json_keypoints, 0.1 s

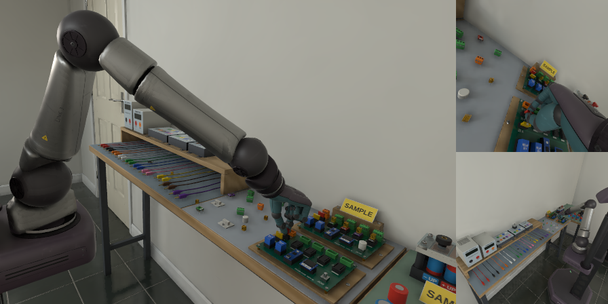R 492 -373 42, 11 -5 -99, 98 -17 11, 0, tips 16 39 124, 17 52 125, 6 45 62, -10 43 56, -22 42 50. Base. Camera -24 -720 375, 65 72 -24, 75 -66 6
{"arm": {"points": [479.2, -366.3, 161.0, 482.3, -371.2, 40.8, 501.9, -374.6, 43.1], "thumb": [15.6, 39.4, 123.5], "index": [16.5, 51.9, 125.5], "middle": [6.5, 44.8, 62.4], "ring": [-10.1, 43.3, 55.8], "little": [-22.0, 42.2, 50.5]}, "base": [0.0, 0.0, 0.000]}

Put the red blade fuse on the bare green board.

{"arm": {"points": [478.2, -365.8, 156.6, 480.9, -370.6, 36.4, 500.5, -374.0, 38.6], "thumb": [19.9, 58.8, 115.6], "index": [20.5, 31.6, 116.2], "middle": [6.4, 44.8, 62.3], "ring": [-10.2, 43.5, 55.7], "little": [-21.6, 42.2, 50.3]}}
